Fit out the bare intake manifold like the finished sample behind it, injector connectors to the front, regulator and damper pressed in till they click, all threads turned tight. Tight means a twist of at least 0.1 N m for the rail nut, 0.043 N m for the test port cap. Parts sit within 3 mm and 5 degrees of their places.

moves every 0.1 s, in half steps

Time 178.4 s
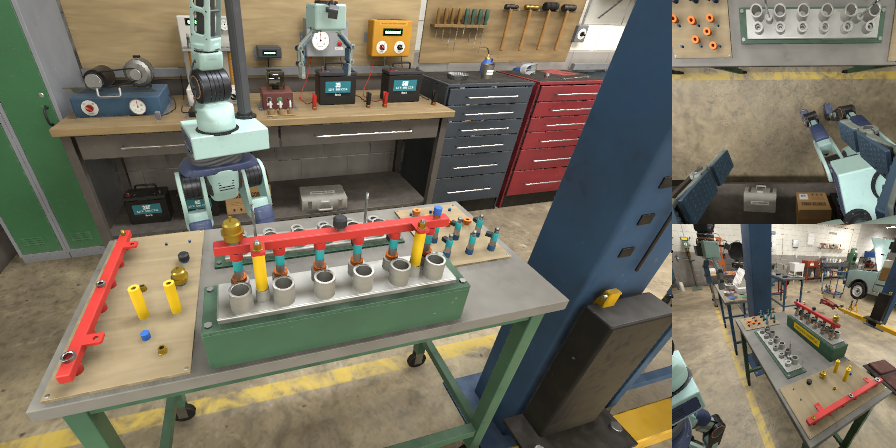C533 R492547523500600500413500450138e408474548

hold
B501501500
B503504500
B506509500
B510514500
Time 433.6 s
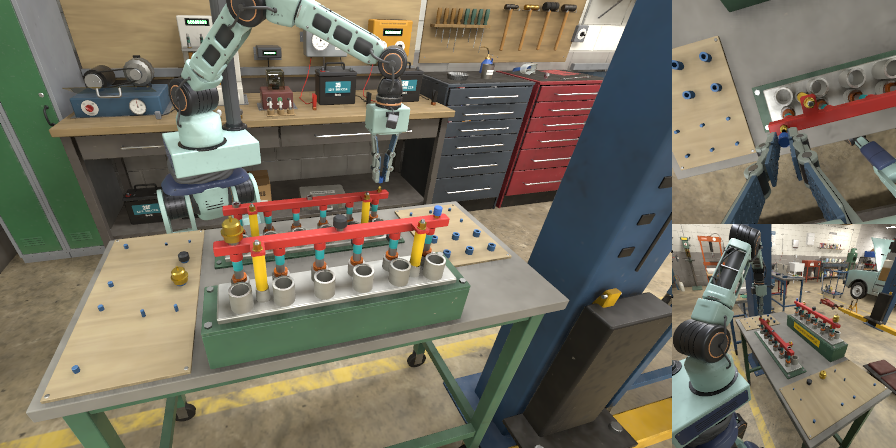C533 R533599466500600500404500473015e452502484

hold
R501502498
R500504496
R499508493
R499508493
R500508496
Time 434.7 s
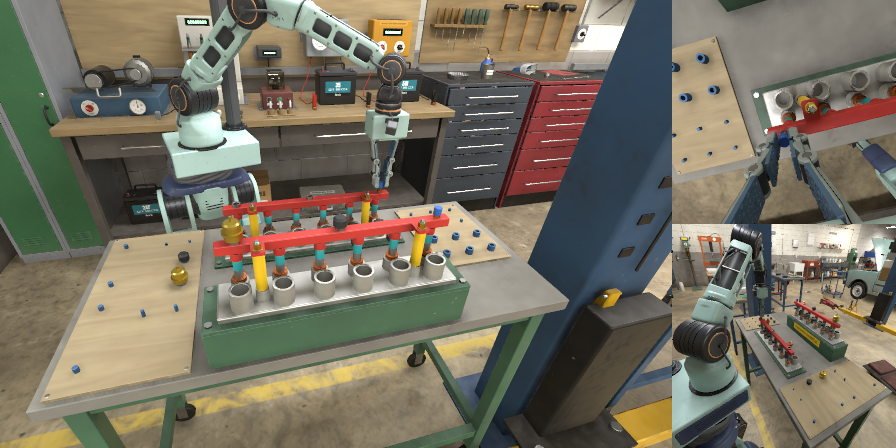C533 R533602465501600500404501473015e452503483

R500514500
R500510500
R498512499
R501502498
hold
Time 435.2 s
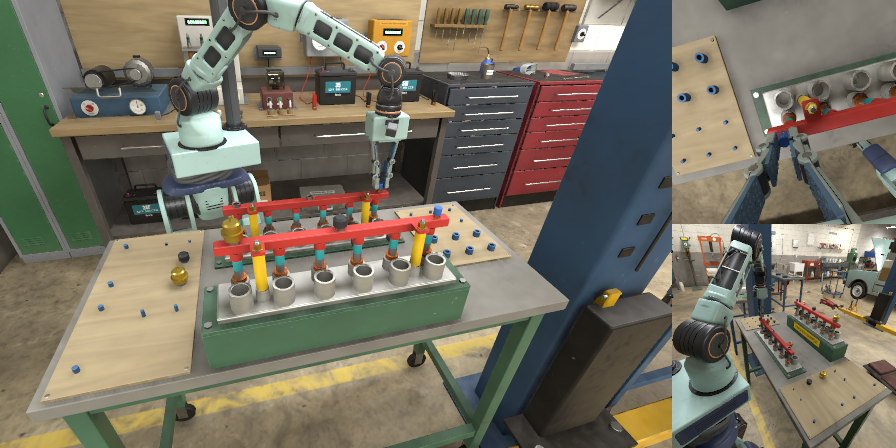C533 R533603465500600500404500473015e453503483

hold
hold
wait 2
R499502497499542502500
R499502497499584502500
R499502497498598499500
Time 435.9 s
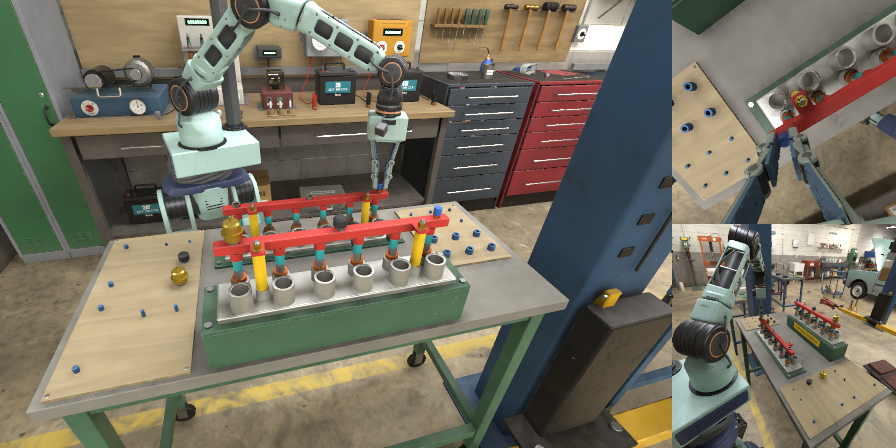C533 R533603465500600501401500513015e454503485

R499502497498600499500
R501502498497602501500
R501502498497600501500
R502502496498600499500
R502502496498592499500
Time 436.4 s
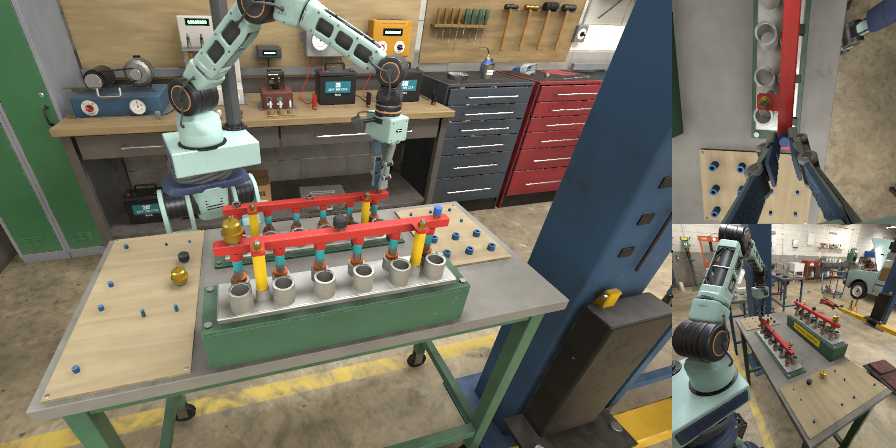C533 R532603465500600501452499587015e456502492

R502502496498558499500
R502502496498522499500
hold
hold
R501500498500500500500
hold
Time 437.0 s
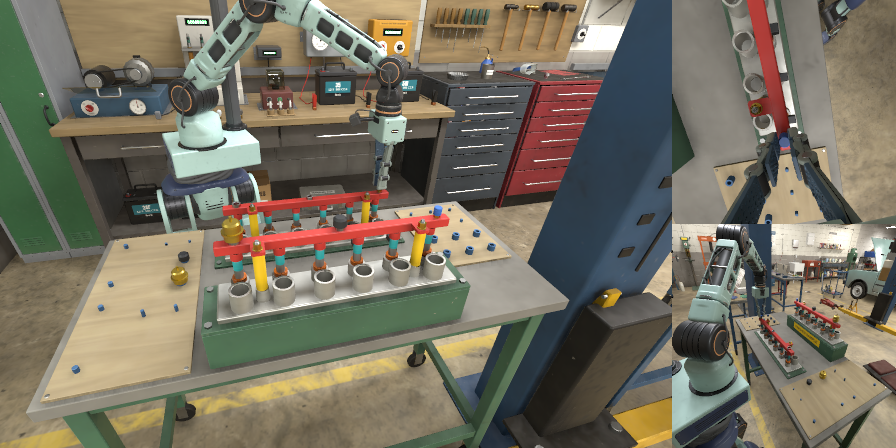C533 R532603465500600501468499595015e457502494

hold
hold
R500500500
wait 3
R501500498498456499511
R502502496498410499500
R502502496500394500500
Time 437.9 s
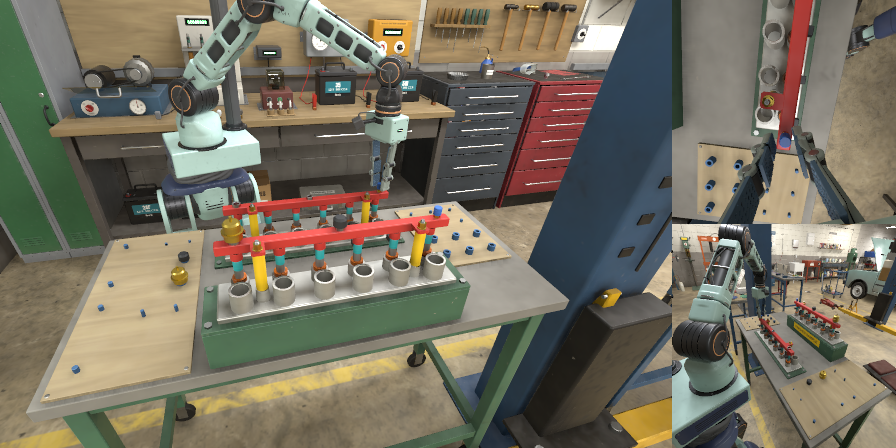C533 R533603465500600500431500572026e456502492

R501502498502394501500
R500500500502394501500
R500500500500400500500
R502500501500424500500
R502500501500450500500
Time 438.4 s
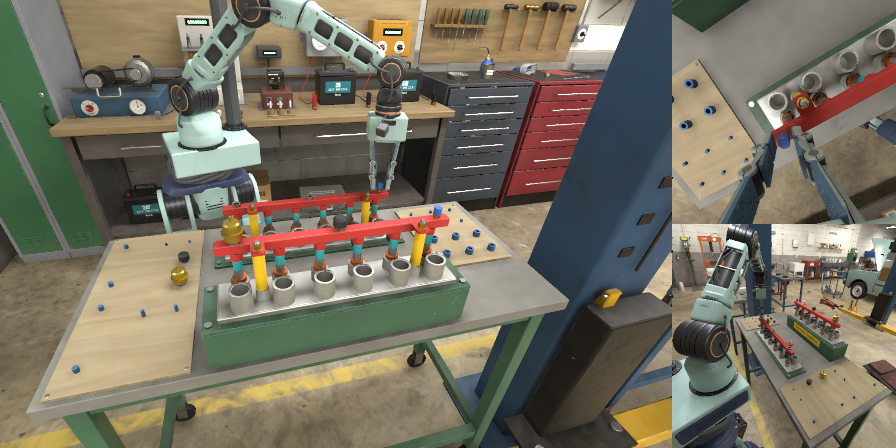C533 R533603465500600500400500500026e454503487

R500500500500462500500
R500500500500466500500
R500500500502468501500
R499500502502462501500
R500500500500436500500e493506480
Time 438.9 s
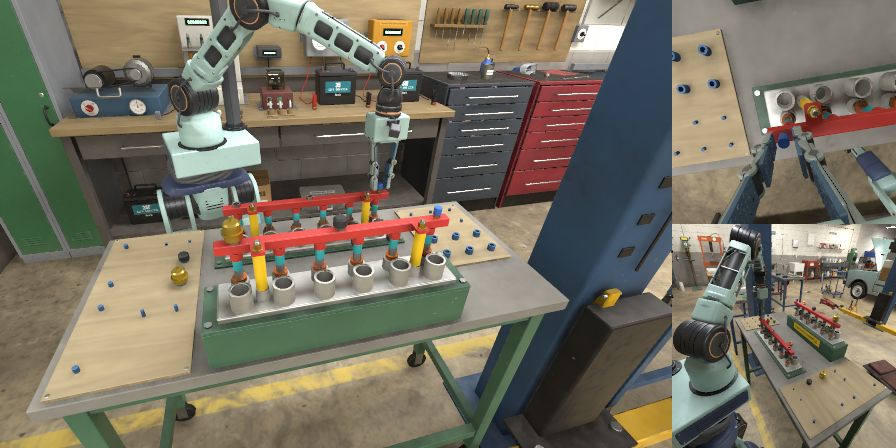C533 R533603464500600500406500465026e453503484

R500500500500408500500
R500500500500398500500
R500500500500396500500
R499500502502396501500
R500500500501394503500
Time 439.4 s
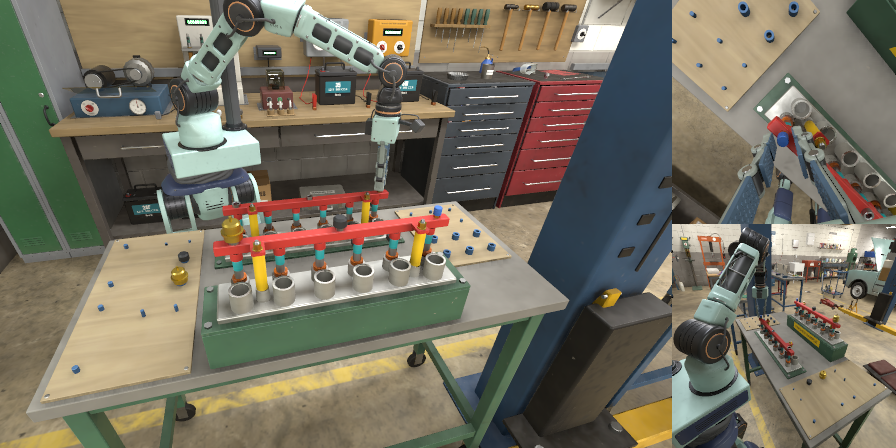C533 R533603465500600500484500401026e451506478

R500502500500396500500
R502500501500394500500e492514471
R500500500500396500500
R500502500502396501500
R500500500502396501500
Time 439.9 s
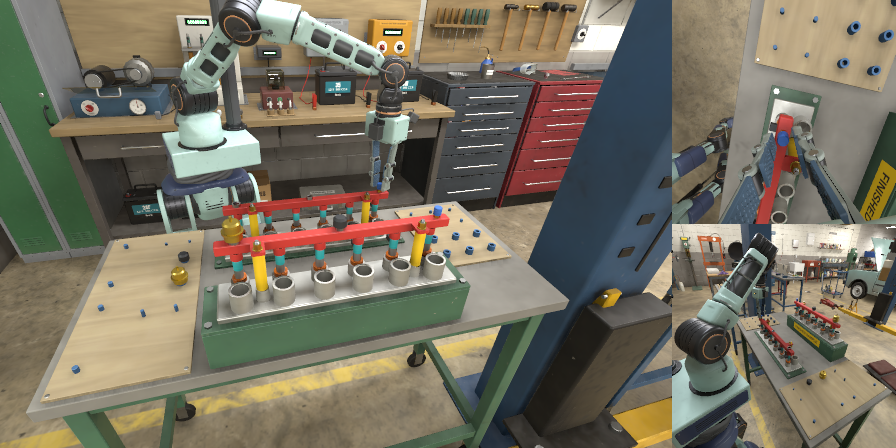C533 R533603465500600500575500434026e449510470

R502500501500396500500
R500500500500396500500
R499502502500396500500e495520474
R500500500500396500500
R500500500500394500500
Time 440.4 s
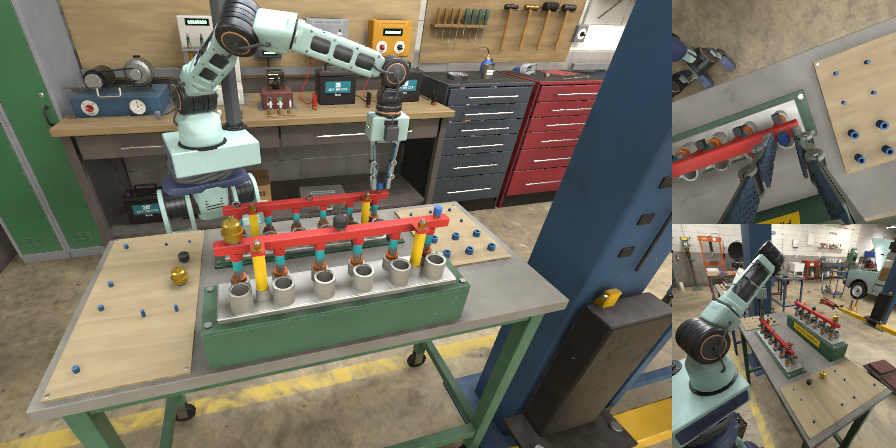C533 R533603464500600500596500527026e448514464

R502500501500394500500
R500502500502402501500
R501500498500440500500
hold
R499500502500498500500
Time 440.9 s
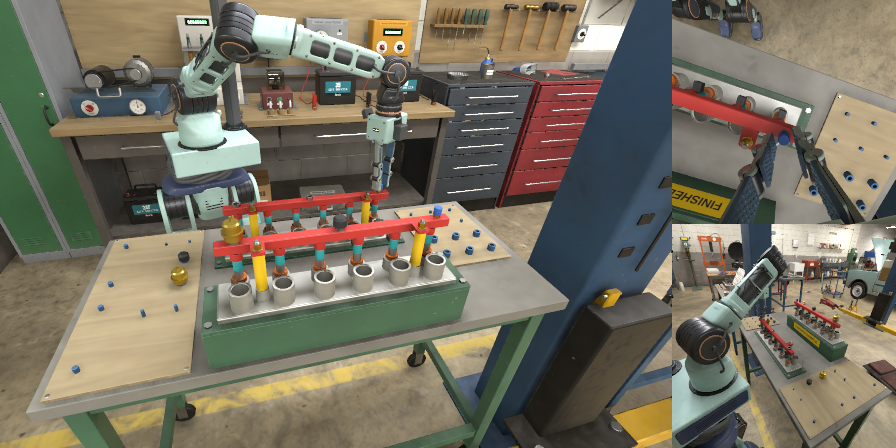C533 R533603464500600500566500575026e448518461

R499500502500500500482
hold
hold
hold
hold
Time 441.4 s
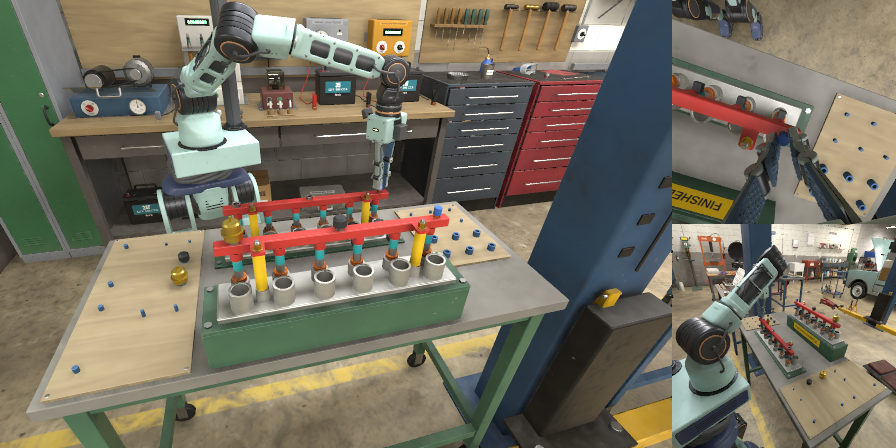C533 R533603465500600500566500575015e447517461

hold
R500500500500508500500
R500500500500546500500e500498504
R500500500500584500500
R500500500500602500500
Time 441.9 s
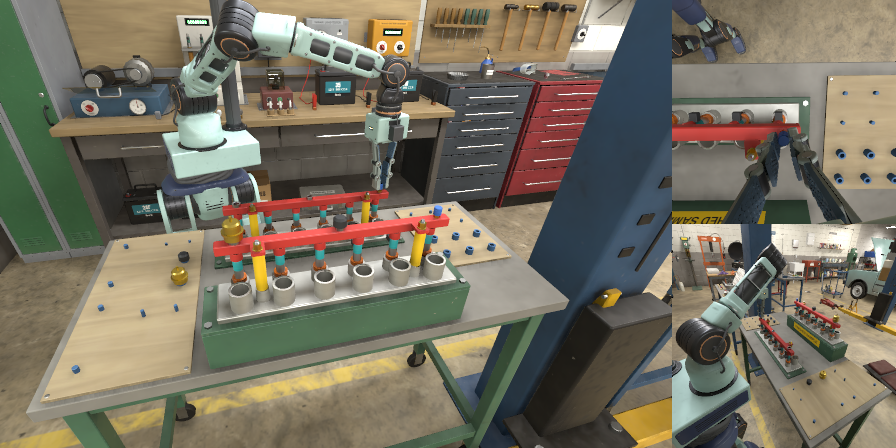C533 R533603465500600500591500541014e448516462

R500500500500604500500
R500500500500606500500
R500500500500604500500
R500500500498606499500e505484519
R501500498498606499500
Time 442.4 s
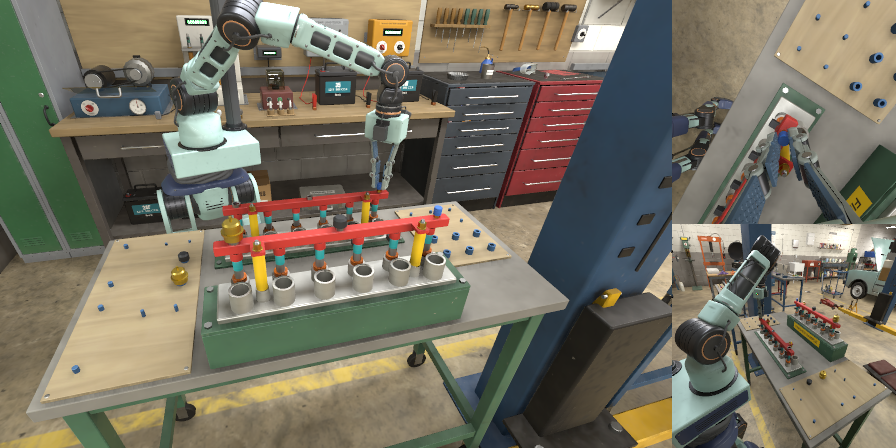C533 R532603465500600500583500445014e449511468

R501500498498604499500
R501500498498606499500
R501500498498606499500
R501500498498606499500
R502500496498606499500
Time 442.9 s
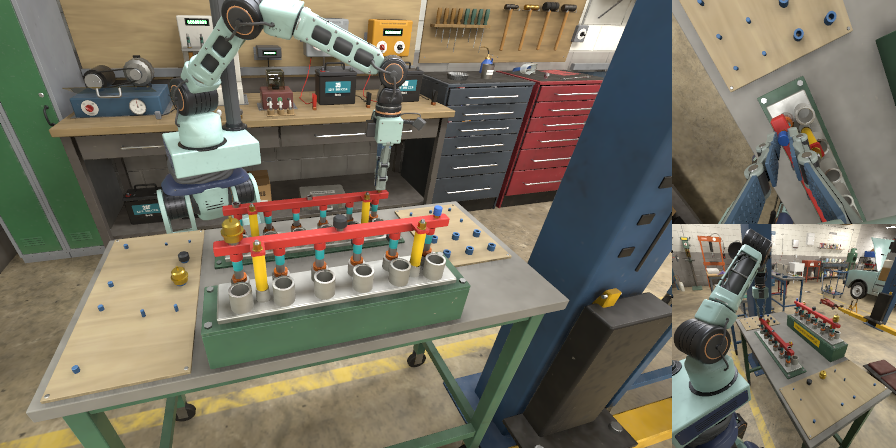C533 R532603465500600501507501400014e450507475

R502500496498600499500e505490519
R502500496498576499500
R502500496498548499500
R502500496497536501500
R502500494497534501500
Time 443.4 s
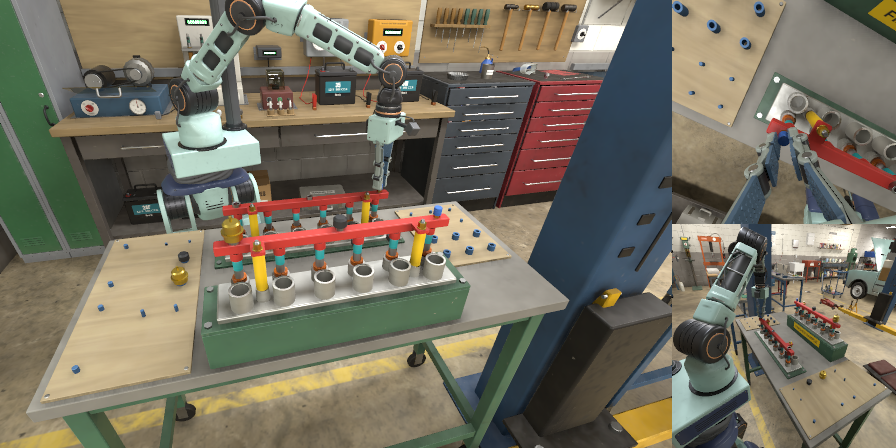C533 R533604465500600501443501418014e452505479

R502500494498534499500
R502500494498540499500
R500500494498564499500
R500500494496590498500
R500500494496602500500
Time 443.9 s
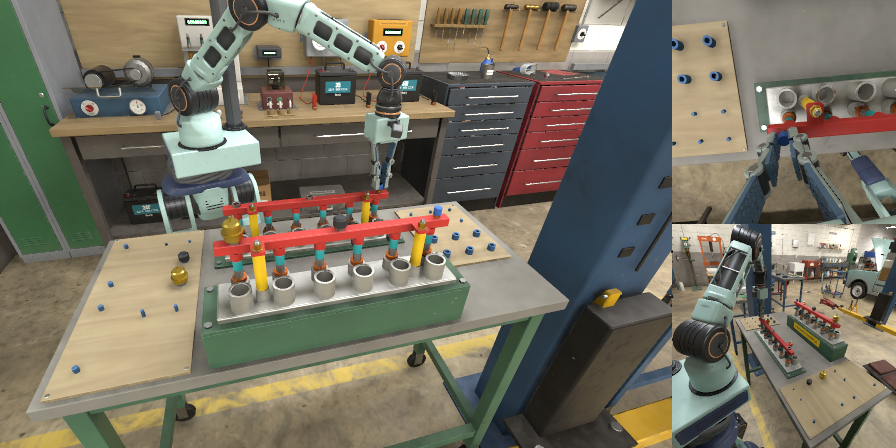C533 R533604465500600501406501467014e453504483

R500500494497604501500
R500500494497606501500e507496520
R499500493497606501500
R499500493497606501500
R499500493497604501500
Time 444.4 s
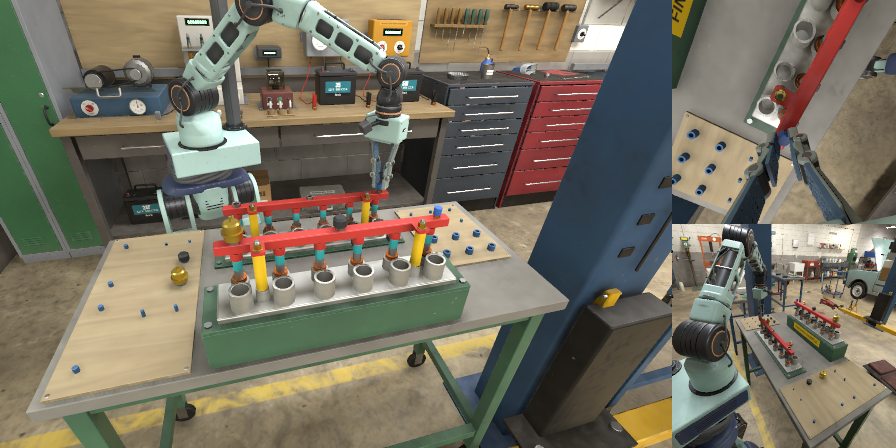C533 R533604465500600501422500562014e455502490

R499500493497606501500
R499500493497598501500
R499500493497562501500
R499500493497522501500
hold
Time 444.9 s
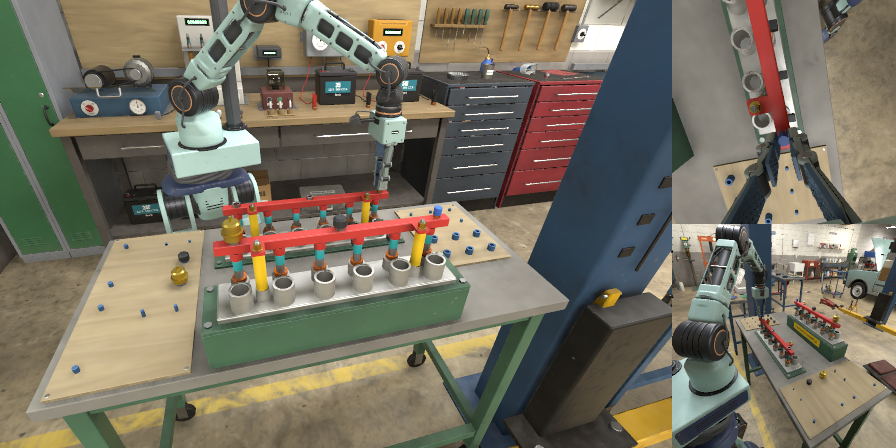C533 R533604465500600501468499595014e457502495

hold
R500500500500500500500
hold
hold
hold
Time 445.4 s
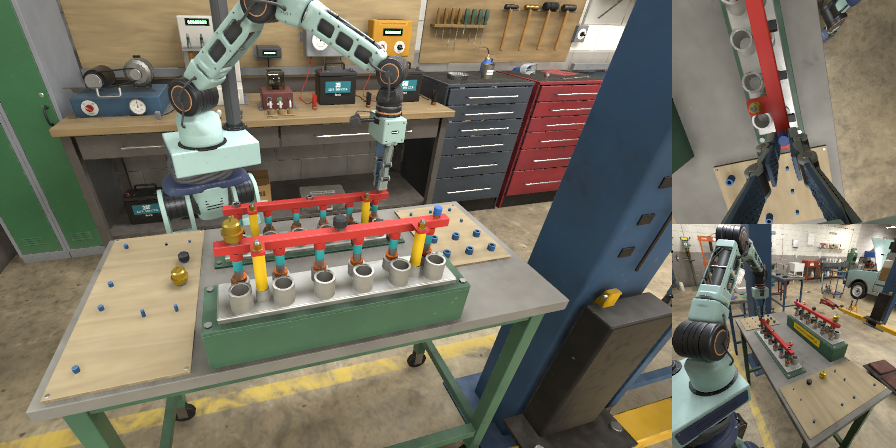C533 R533604465500600501469499595014e457502495

R500500496497452501511
R498500495497408501500
R498500495500396500500
R498500499502394501500
R499500502502394501500
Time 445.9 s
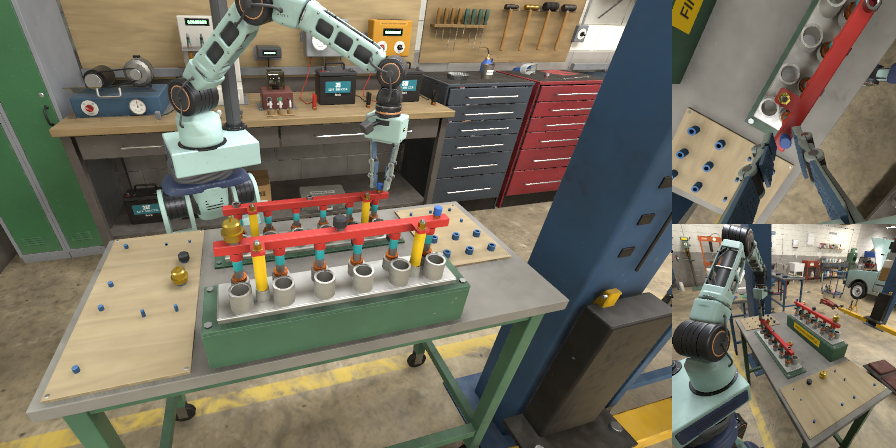C533 R533604465500600500408500539026e455502490

R499500502502396501500
R500502500502396501500
R500502500500396500500
R502500501500394500500
R502498501502396501500e491510470
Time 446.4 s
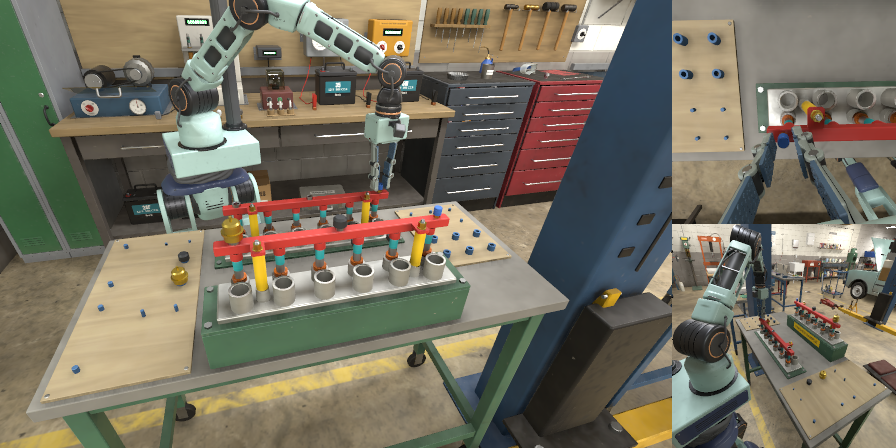C533 R533604465500600500417500444026e453503484

R500500500502396501500
R498502499500392500500
R499500502500392500500
R502500501500396500500
R502502501502394501500
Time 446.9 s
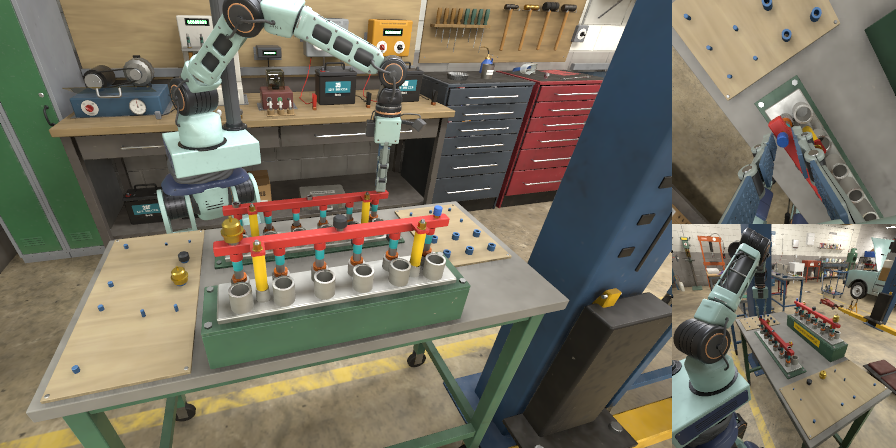C533 R533604465500600500504500400026e451506477

R500500500502396501500
R500500500500394500500e492516471
R500500500500398500500
R500500500500396500500
R500500500500396500500
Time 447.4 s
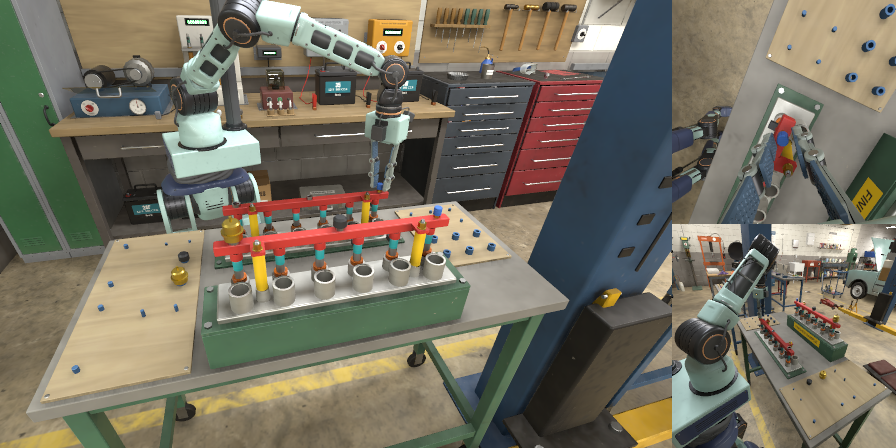C533 R533604465500600500586500450026e449510470

R500500500500396500500
R499502502500394500500
R500502500500396500500e495522474
R502500501502396501500
R500500500502396501500
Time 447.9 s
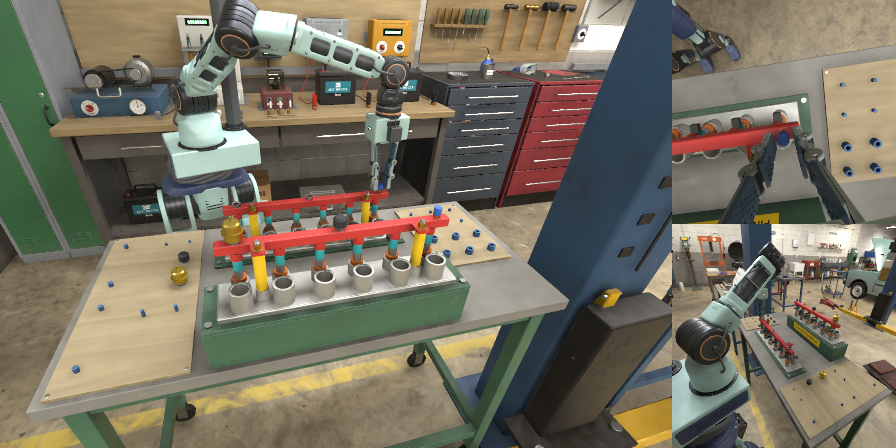C533 R533604464500600500589500545026e448515463

R499500502500402500500
R500500500500438500500
R500500500500478500500
hold
R500500500500500500483
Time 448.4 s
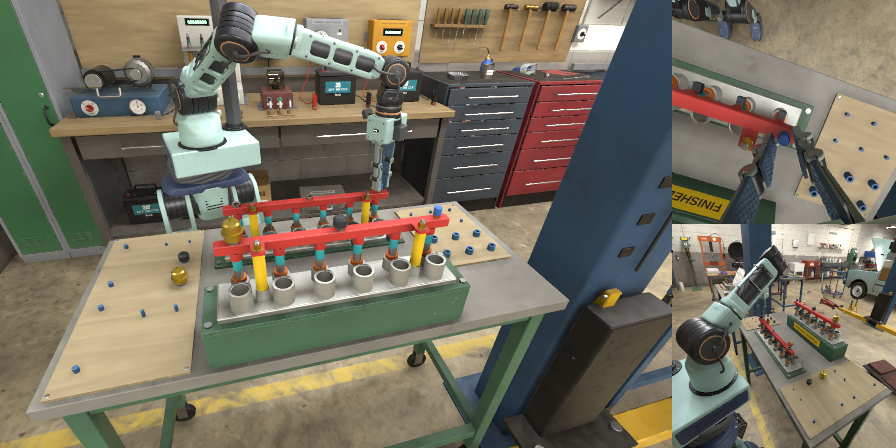C533 R533604464500600500566500575026e448518461

hold
hold
hold
hold
hold
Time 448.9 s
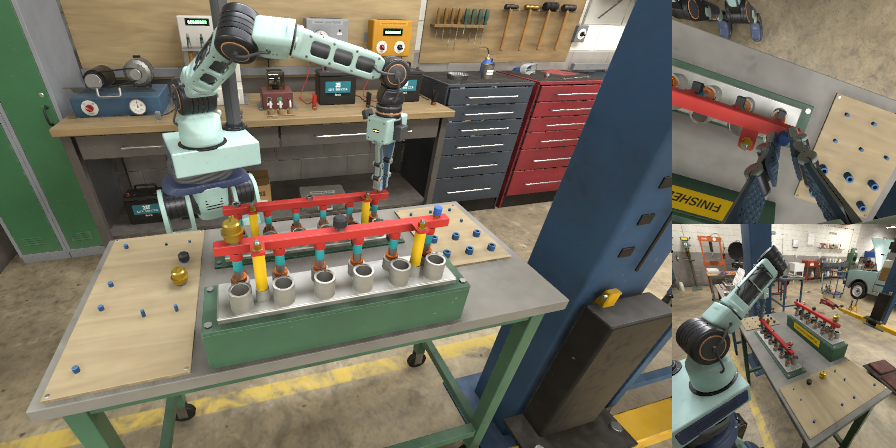C533 R533604464500600500566500575015e448518461

R500500500500508500493
R500500500500544500500
R500500500500584500500e502486512
R500500500498604499500
R500500500498604499500
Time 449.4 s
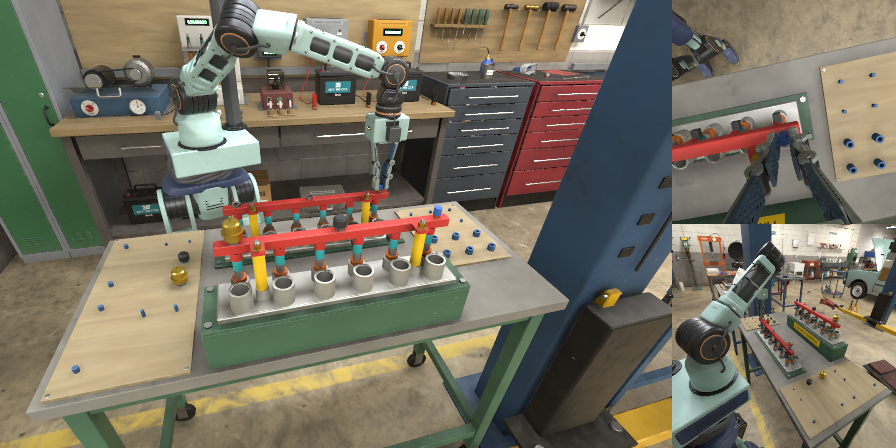C533 R533604464500600500598500521014e448515464

R500500500500606500500
R500500500500604500500
R500500500497604501500e506486522
R502500501499606502500
R503500499500606500500
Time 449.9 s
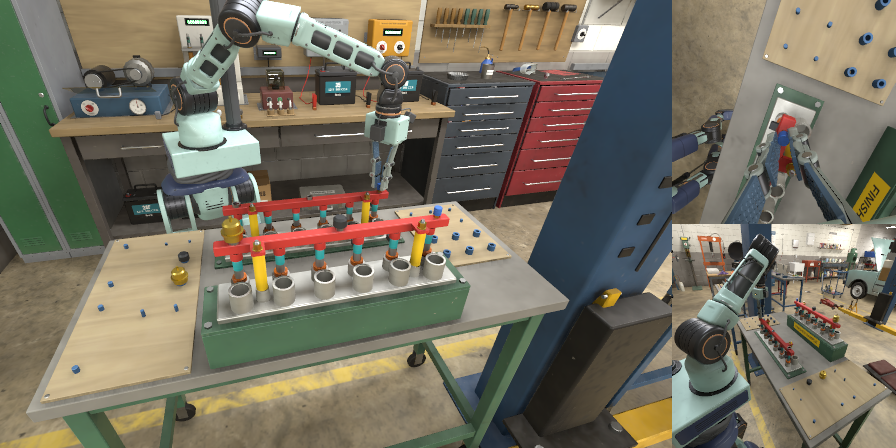C533 R532604465500600500577500437014e449510470

R503500499498606499500
R503500499498606499500
R503500499498606499500
R503500497498606499500
R502500496498604499500e505490519
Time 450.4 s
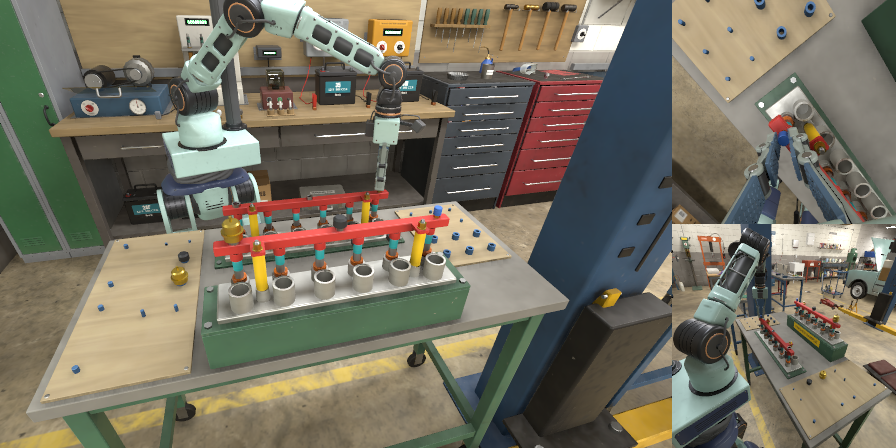C533 R532604465500600501487501401014e451506477

R502500496498606499500
R502500494498604499500
R502500494497606501500
R502500494497608501500
R500500494496608500500
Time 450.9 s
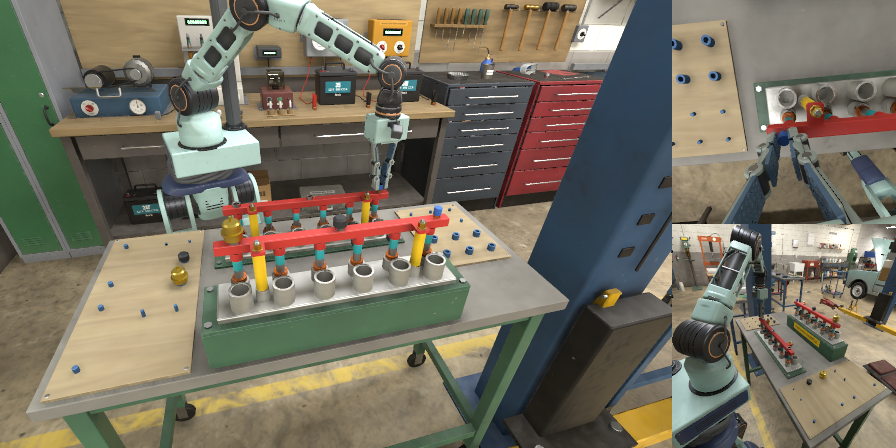C533 R533604465500600501405500467014e453504484

R500500494496604500500
R500500494497604501500
R499500493498606499500
R499500493497606501500e505496519
R499500493497608501500
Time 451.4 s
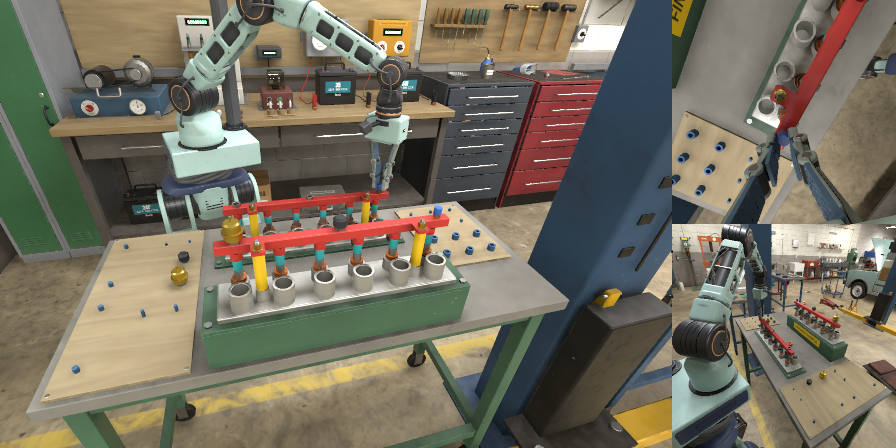C533 R533604465500600501422499563014e456502490

R497498492497606501500
R497498492497596501500
R497498492497562501500
hold
hold
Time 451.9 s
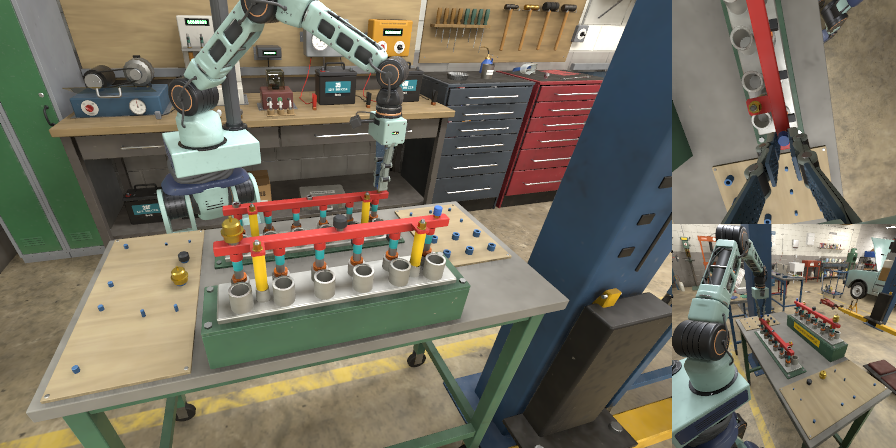C533 R533604465500600501468499595014e457502495

R496498494497500501500
hold
hold
R500500500500500500500
hold
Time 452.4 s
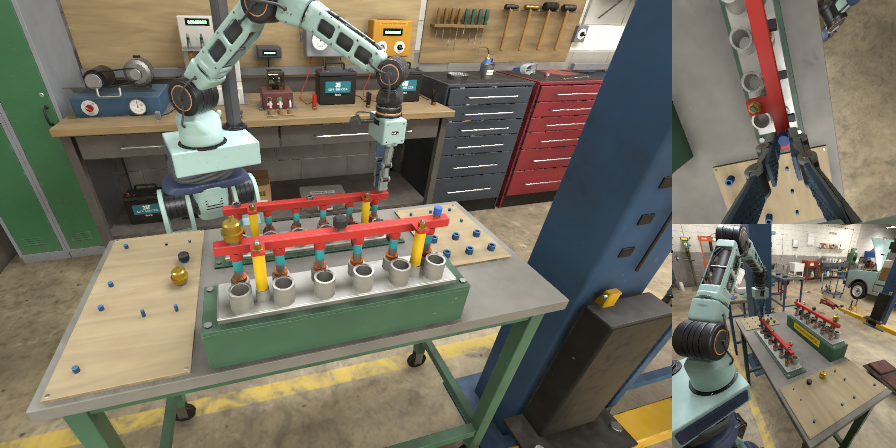C533 R533604465501600501469499595014e457502495

hold
hold
R497500497497454501512
R496498494497408501500
R498500495500396500500
R500500500502396501500
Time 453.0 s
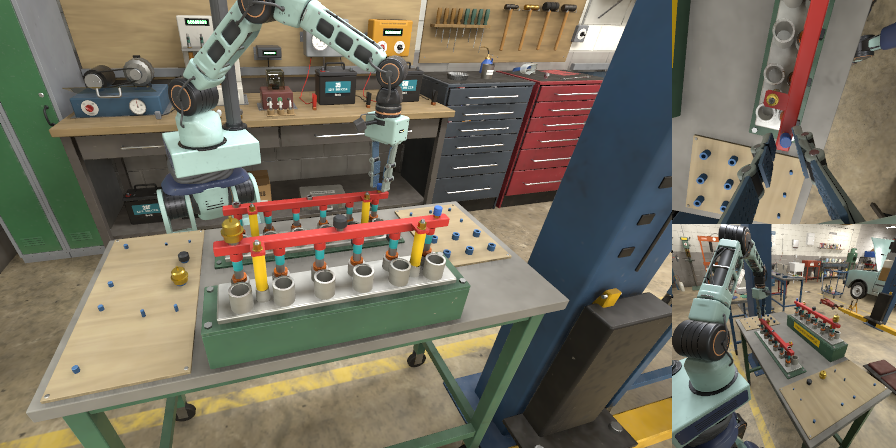C533 R533604465500600500431500572027e456502492

R500502500502394501500
R500500500502394501500
R500500500500396500500
R500500500500394500500
R499500502502396501500
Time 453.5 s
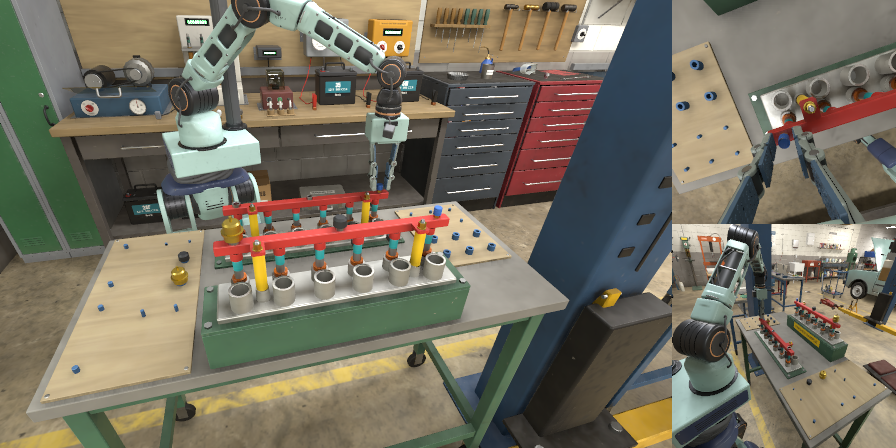C533 R533604464500600500404500471027e454503485

R500500500502394501500e491510468
R500500500500396500500
R500500500500394500500
R501500503500394500500
R500502500500394500500
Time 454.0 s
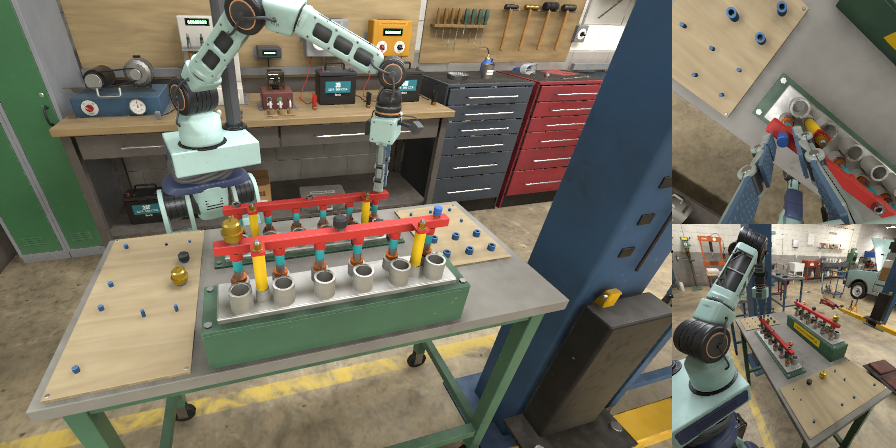C533 R533604465500600500474500403027e451505478

R500502500501396503500
R500500500501396503500
R500500500500392500500e491516470
R500500500501392498500
R500500500502396501500
